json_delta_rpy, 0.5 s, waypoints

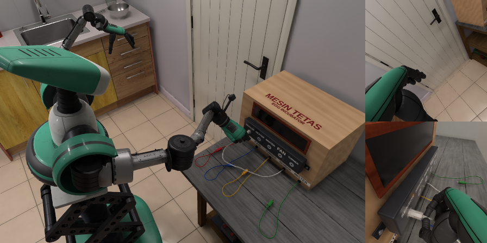R 713 -103 100, 52 9 -85, 17 -98 0, 0, tips 17 37 106, 19 53 108, 6 45 62, -10 43 56, -22 42 51. L 346 465 382, 0 0 -100, -100 0 0, 96, tips 15 12 123, 21 -106 124, 4 -106 125, -13 -107 122, -28 -104 102. Base. Camera 127 -779 1043, 28 66 -69, 90 -43 -5

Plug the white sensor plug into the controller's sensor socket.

{"right": {"position": {"x": -2.4, "y": -0.4, "z": 7.4}, "grip": 0.14, "thumb": {"thumb_x": 0.0, "thumb_y": -11.1, "thumb_z": 1.3}, "index": {"index_x": -1.7, "index_y": 15.3, "index_z": -0.5}, "middle": {"middle_x": 0.0, "middle_y": -1.5, "middle_z": 9.1}, "ring": {"ring_x": 0.2, "ring_y": -2.4, "ring_z": 9.7}, "little": {"little_x": 1.0, "little_y": -2.0, "little_z": 5.0}}, "left": {"position": {"x": -0.6, "y": 0.1, "z": 0.1}}, "base": {"forward": -0.3, "left": -0.1, "turn_left": 0.0}}
